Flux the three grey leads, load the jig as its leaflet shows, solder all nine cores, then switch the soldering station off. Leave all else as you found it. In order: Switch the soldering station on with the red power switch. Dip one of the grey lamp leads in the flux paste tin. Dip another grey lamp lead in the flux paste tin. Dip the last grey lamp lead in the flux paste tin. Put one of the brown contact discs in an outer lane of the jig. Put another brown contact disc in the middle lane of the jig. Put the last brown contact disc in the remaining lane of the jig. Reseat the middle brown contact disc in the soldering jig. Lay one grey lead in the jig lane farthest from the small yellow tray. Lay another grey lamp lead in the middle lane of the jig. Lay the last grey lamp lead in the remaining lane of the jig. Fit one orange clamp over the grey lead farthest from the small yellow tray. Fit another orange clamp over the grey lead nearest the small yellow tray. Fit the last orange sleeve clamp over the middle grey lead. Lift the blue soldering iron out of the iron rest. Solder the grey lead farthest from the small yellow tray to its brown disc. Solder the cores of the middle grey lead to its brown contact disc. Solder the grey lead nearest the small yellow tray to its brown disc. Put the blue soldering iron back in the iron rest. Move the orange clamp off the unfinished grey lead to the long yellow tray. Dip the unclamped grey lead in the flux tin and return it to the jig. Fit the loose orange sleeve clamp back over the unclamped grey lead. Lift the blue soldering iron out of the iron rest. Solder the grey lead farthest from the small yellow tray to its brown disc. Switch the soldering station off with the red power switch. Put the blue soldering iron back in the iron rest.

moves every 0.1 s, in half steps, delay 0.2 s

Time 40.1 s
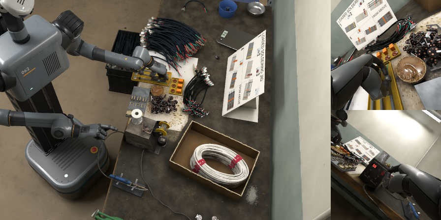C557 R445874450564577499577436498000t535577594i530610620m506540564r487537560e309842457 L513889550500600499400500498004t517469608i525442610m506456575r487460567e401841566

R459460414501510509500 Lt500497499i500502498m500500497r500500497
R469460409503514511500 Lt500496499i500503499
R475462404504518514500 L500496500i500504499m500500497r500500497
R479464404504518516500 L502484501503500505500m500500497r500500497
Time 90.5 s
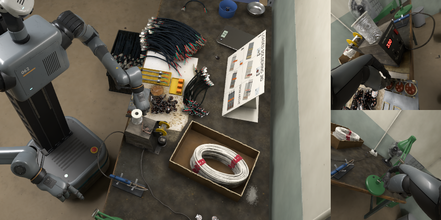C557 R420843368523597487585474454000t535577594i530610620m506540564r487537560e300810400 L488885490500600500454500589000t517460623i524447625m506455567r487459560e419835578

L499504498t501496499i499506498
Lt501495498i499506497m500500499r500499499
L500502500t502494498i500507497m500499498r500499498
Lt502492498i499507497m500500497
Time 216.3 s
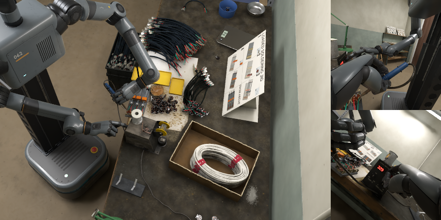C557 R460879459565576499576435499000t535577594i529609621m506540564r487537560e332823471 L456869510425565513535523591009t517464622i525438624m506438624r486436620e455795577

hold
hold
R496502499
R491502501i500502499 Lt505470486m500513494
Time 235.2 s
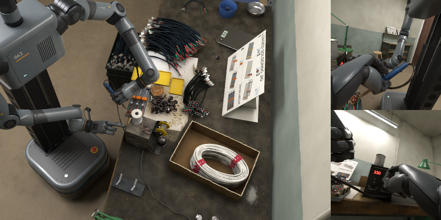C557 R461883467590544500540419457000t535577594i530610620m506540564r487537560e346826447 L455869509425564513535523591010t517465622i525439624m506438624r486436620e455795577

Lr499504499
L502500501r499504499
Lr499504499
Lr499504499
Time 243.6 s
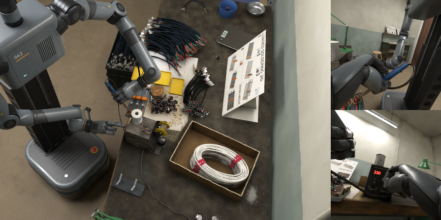C557 R461883467590544500540419457000t535577594i530610620m506540564r487537560e346826447 L458867510425565514536522591010t516465623i525439624m506438624r486436620e456794577

L499508502r498503499
L500508500r498503499
L500506500r498503499
L500506500r498502500
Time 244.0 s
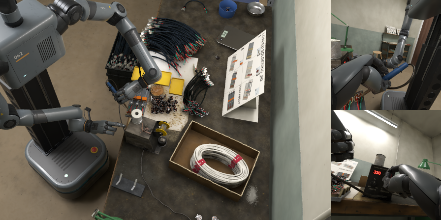C557 R461883467590544500540419457000t535577594i530610620m506540564r487537560e346826447 L458868510425565514536522591010t516465623i525439624m506438624r486436619e456795576

Lr498502500
Lr498503500
Lr498503499
Lr498503499
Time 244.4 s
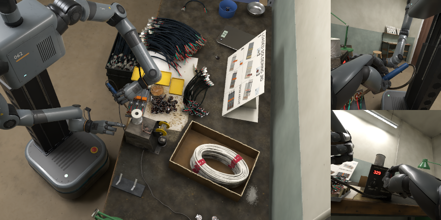C557 R461883467590544500540419457000t535577594i530610620m506540564r487537560e346826447 L458870510425565514536522591010t516465623i525439624m506438624r486435620e456796576

Lt506470486r498503499
Lr498503499
Lr498503499
Lr498502500
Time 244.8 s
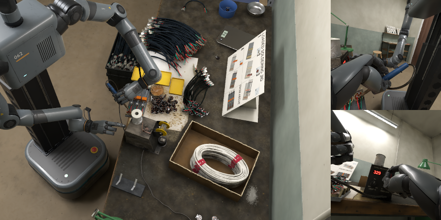C557 R461883467590544500540419457000t535577594i530610620m506540564r487537560e346826447 L458870510425565514536522591010t516465623i525439624m506438624r486435620e456796576

Lr498502500
L498500501r498502500
Lt505470486r498503499
L498500501r498503499
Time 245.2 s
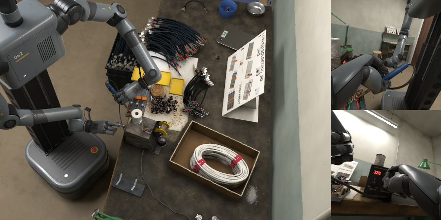C557 R461883467590544500540419457000t535577594i530610620m506540564r487537560e346826447 L458870510425565514536522591010t517465623i525439624m506438624r486435620e456796576

L498500501r498503499
Lr498502500
Lr498502500
Lr498502500
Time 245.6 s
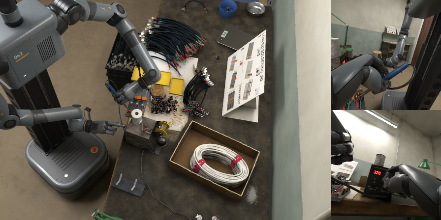C557 R461883467590544500540419457000t535577594i530610620m506540564r487537560e346826447 L458870510425565514536522591010t517465623i525439624m506438624r486435619e456796576

Lr498503500
Lr498503499
Lr498503499
Lr498503499
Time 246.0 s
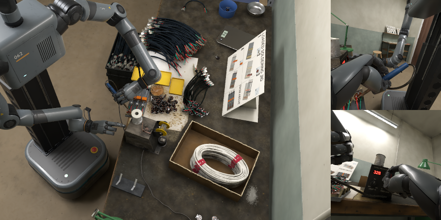C557 R461883467590544500540419457000t535577594i530610620m506540564r487537560e346826447 L458870510425565514536522591010t517465623i525439624m506438624r486435620e456796576

Lr498502500
Lr498502500
R502500499 Lr498503500
R504500499 Lr498503499
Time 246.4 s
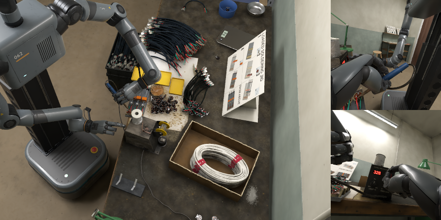C557 R461883467590544500540419457000t535577594i530610620m506540564r487537560e346826447 L458870510425565514536522591010t517465623i525439624m506438624r486435620e456796576

R507500498 Lr498503499
R507500498 Lr498503499
Lr498502500
L500500500500500500500r498502500
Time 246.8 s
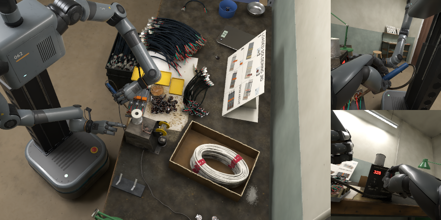C557 R462883466590544500540419457000t535577594i530610620m506540564r487537560e348826448 L458870510425565514536522591010t517465623i525439624m506438624r486435620e456796576

Lr498503500
Lr498503499
Lr498503499
Lm500512495r498503499
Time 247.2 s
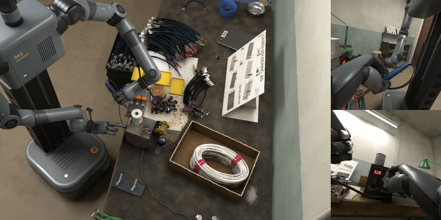C557 R463883466590544500540419457000t535577594i530610620m506540564r487537560e348826448 L458870510425565514536522591010t517465623i525439624m506438624r486435620e456796576

Lr498502500
Lr498502500
Li499520492r498503500
R502500499 Lr498503499
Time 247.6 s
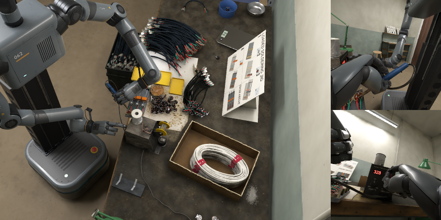C557 R463883466590544500540419457000t535577594i530610620m506540564r487537560e348826448 L458870510425565514536522590010t517465623i525439624m506438624r486435620e456796576

Lr498503499
Lr498503499
Lr498502500
Lr498502500
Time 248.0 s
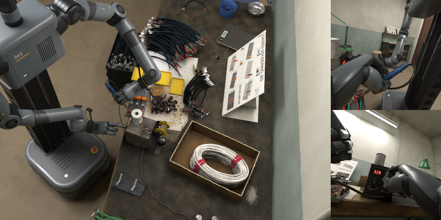C557 R463883466590544500540419457000t535577594i530610620m506540564r487537560e348826448 L458870510425565514536522591010t517465623i525439624m506438624r486436620e456796576

Lr498502499
Lr498503499
Lr498503499
Lr498502500
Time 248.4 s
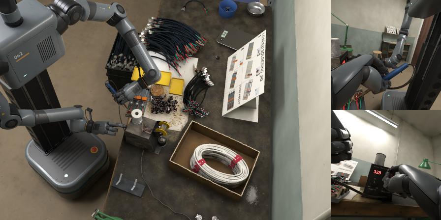C557 R463883466590544500540419457000t535577594i530610620m506540564r487537560e348826448 L458870510425565514536522591010t517465623i525439624m506438624r486435620e456796576

R498498501 Lr498502500
R491498503 Lr498502500
R490500505 Lr498502500
Lr498503499
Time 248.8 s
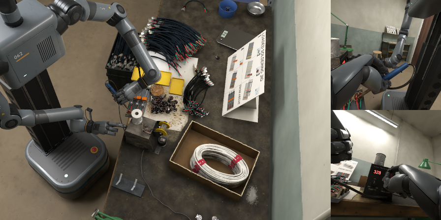C557 R463883466590544500540419457000t535577594i530610620m506540564r487537560e347826448 L458870510425565514536522591010t517465623i525439624m506438624r486435620e456796576

Lr498503499
R500500500 Lr498503499
Lr498502500
Lr498502500
Lr498502500
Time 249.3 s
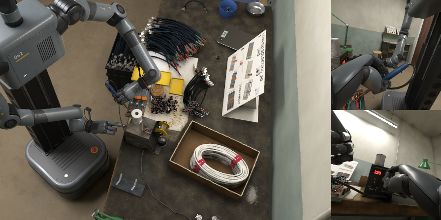C557 R462883467590544500540419457000t535577594i530610620m506540564r487537560e347826448 L458870510425565514536522591010t517465623i525439624m506438624r486435620e456796576

R501500498 Lr498503499
R503500497500502500500 Lr498503499
R505502497 Lr498503499
R507500498 Lr498502500
Lr498502500
R502500499 Lr498502500
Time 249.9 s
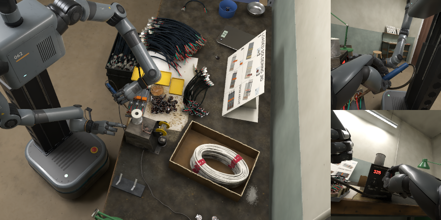C557 R463883466590544500540419457000t535577594i530610620m506540564r487537560e348826448 L458870510425565514536522591010t517465623i525439624m506438624r486435620e456796576

Lr498503499
R502500499 Lr498503499
R502500499 Lr498503499
R502500499 Lr498502500
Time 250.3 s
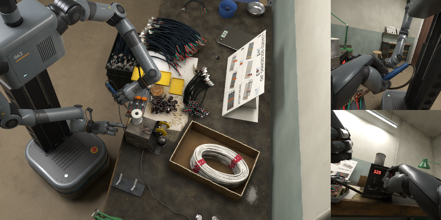C557 R463884466590544500540419457000t535577594i530610620m506540564r487537560e349826448 L458870510425565514536522591010t517465623i525439624m506438624r486436620e456796576

R502500499 Lr498502500
Lr498502500
R502500499 Lr498503499
Lr498503499
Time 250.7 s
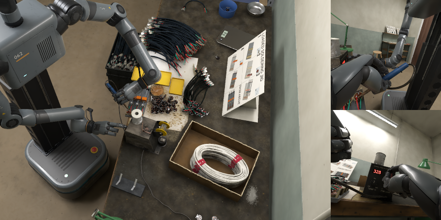C557 R464884466590544500540419457000t535577594i530610620m506540564r487537560e349826448 L458870510425565514536522591010t517465623i525439624m506438624r486435620e456796576

R502498499 Lr498503499
Lr498502500
R502500499 Lr498502500
R504500499 Lr498502500
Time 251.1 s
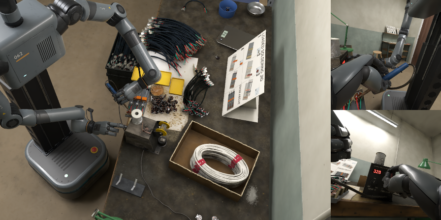C557 R464883465590544500540419457000t535577594i530610621m506540564r487537560e349826448 L458870510425565514536522591010t517465623i525439624m506438624r486435620e456796576

R500500500 Lr498503499
Lr498503499
Lr498503499
Lr498502500
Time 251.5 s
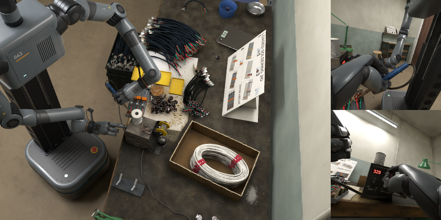C557 R464884465590544500540419457000t535577594i530610621m506540564r487537560e350826448 L458870510425565514536522591010t517465623i525439624m506438624r486435620e456796576

Lr498502500
Lr498502500
Lr498503499
R502500501 Lr498503499
R504500499 Lr498503499
Ri500499500 Lr498502500
Lr498502500
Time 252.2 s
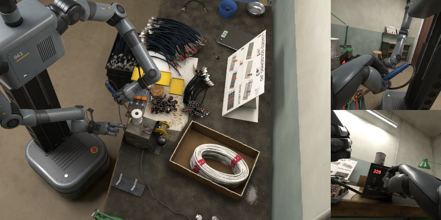C557 R464884465590544500540419457000t535577594i530610620m506540564r487537560e350826448 L457870510425565514536522591010t517465623i525439624m506438624r486436620e456796576

R504500499 Lr498502500
Lr498503499
Lr498503499
Lr498503499
Ri500499501 Lr498502500
Lr498502500
R499500502i500500501 Lr498502500
R493502504i500501500 Lr498503499
R491502503 Lr498503499
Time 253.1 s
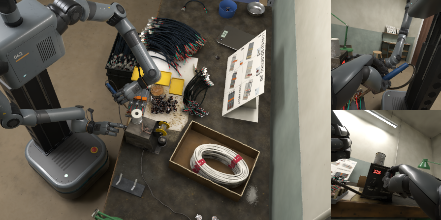C557 R464883465590544499539419457000t535577594i529609621m506540564r487537560e350826448 L457870510425565514536522591010t517465623i525439624m506438624r486435620e456796576

Lr498503499
R498500501 Lr498502500
Lr498502500
Lr498502500
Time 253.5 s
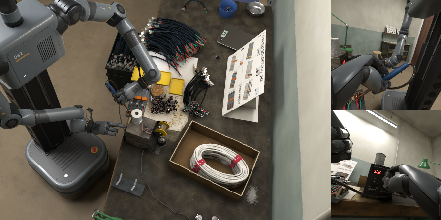C557 R463883466590544500540419457000t535577594i529610621m506540564r487537560e349826448 L458870510425565514536522591010t517465623i525439624m506438624r486435620e456796576

Lr498503499
Lr498503499
R500500500 Lr498503499
R503504503500498500500 Lr498502500
R508504500 Lr498502500
R513502498 Lr498502500
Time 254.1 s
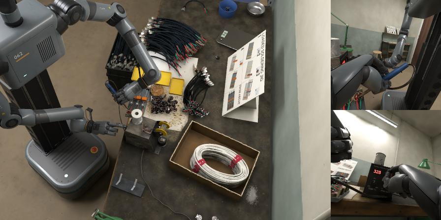C557 R463884466590544500540419457000t535577594i530610621m506540564r487537560e349826448 L458870510425565514536522591010t517465623i525439624m506438624r486435620e456796576

R511500497 Lr498503499
Ri500501499 Lr498503499
Lr498503499
R507500498499500502500i500501499 Lr498502500
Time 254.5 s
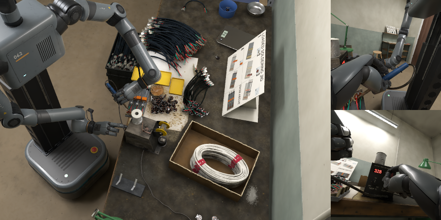C557 R465884466590543500539419457000t535577594i529609621m506540564r487537560e351826449 L457870510425565514536522591010t517465623i525439624m506438624r486435620e456796576

Ri500501499 L502500501r498502500
Lr498502500
Ri500501500 Lr498503499
Ri500502500 Lr498503499
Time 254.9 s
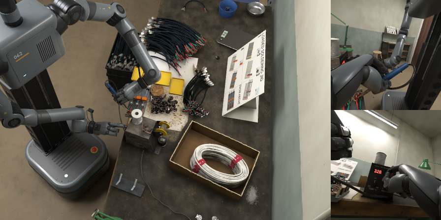C557 R465884466590543500539418458000t535577594i529609620m506540564r487537560e351826449 L457870510425565514536522591010t517465623i525439624m506438624r486435620e456796576

R502502501 Lr498503499
R494502505 Lr498502500
R493502504i500503499 Lr498502500
R495500503 Lr498502500
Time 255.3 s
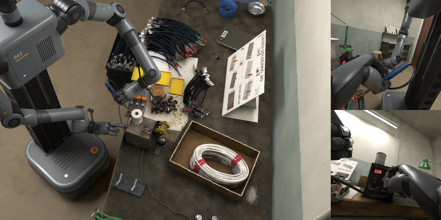C557 R464884466590543500539418458000t535577594i529610621m506540564r487537560e350826449 L458870510425565514536522591010t517465623i525439624m506438624r486435620e456796576

Ri500499500 Lr498503499
Lr498503499
Lr498503499
Lr498503499
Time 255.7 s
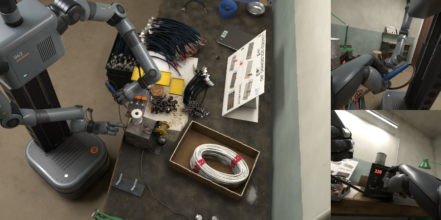C557 R464884466590544500540419458000t535577594i529610620m506540564r487537560e349826449 L458870510425565514536522591010t517465623i525439624m506438624r486435620e456796576

Lr498502500
Lr498502500
Lr498502500
Lr498503499
Lr498503499
L500498500r498503499
L500494500r498502500
L498490499r498502500
L499490498r498502500
L499494498r498503499
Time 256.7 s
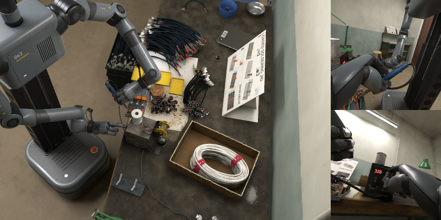C557 R464884466590544500540419458000t535577594i529610620m506540564r487537560e349826449 L458869510425565514536522591010t517465623i525439624m506438624r486435620e456795576

L499496496r498503499
L499498498r498503499
L498500499r498503499
Lr498503499
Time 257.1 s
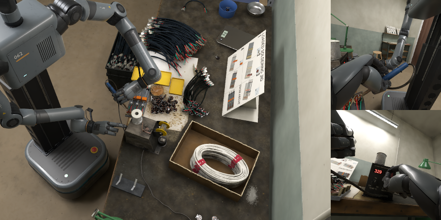C557 R464884466590544500540419458000t535577594i529610620m506540564r487537560e349826449 L457868509425565514536522591010t517465623i525439624m506438624r486436620e456795576

Lr498502499
Lr498502500
Lr498502500
Lr498502500
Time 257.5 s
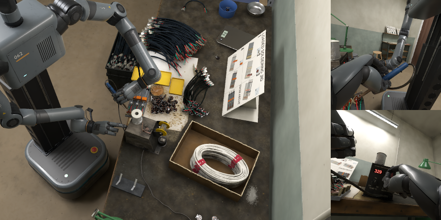C557 R464884466590544500540419458000t535577594i529610620m506540564r487537560e349826449 L457868509425565514536522591010t517465623i525439624m506438624r486436620e456795576

Lr498503499
Lr498503499
Lr498503499
Lr498503499
